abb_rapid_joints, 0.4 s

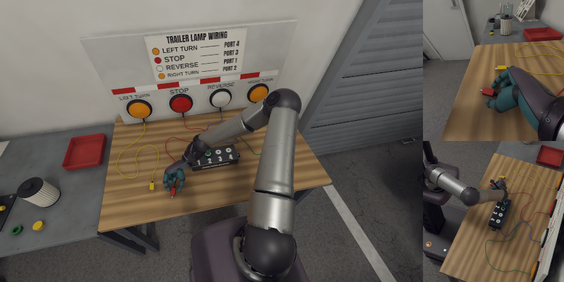R joints 25 70 46 102 9 38 -64, 367 229 15, -62 18 -77, 28 96 0, 17, tips 15 24 124, 15 69 125, 7 44 74, -10 40 66, -21 39 60. Torso joints 680. Base. Camera 16 138 759, 60 -13 -79, -21 -98 0
MoveAbsJ [24.8,70.0,45.6,102.3,9.0,38.5,-64.3], vmax, fine, tool0;
g_MoveTo 16.9;
Set_thumb [14.9,24.3,124.4];
Set_index [15.5,68.6,124.9];
Set_middle [6.6,43.6,74.3];
Set_ring [-9.7,40.0,66.4];
Set_little [-21.2,39.4,60.0];
Set_torso [680.3];
Set_base [0.0,0.0,0.0];

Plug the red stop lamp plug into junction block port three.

g_MoveTo 8.5;
Set_thumb [15.0,31.2,124.4];
Set_index [15.5,62.3,125.5];
Set_middle [6.6,43.8,73.6];
Set_ring [-9.7,40.0,66.5];
Set_little [-21.4,39.4,59.6];
Set_base [0.0,0.1,0.0];
